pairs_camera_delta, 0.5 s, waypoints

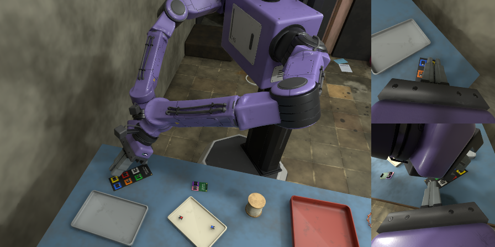R -127 111 830, 5 95 -30, -100 4 -5, 0. L -198 132 777, -62 74 24, -48 -61 63, 7. Camera 675, 1 -72 -69

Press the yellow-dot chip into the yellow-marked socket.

R: position x=+0 y=+3 z=+3 rotation rx=+0.1 ry=+0.3 rz=+0.0 | L: position x=-11 y=+11 z=+1 rotation rx=+0.2 ry=-0.1 rz=-0.2 grip=-7
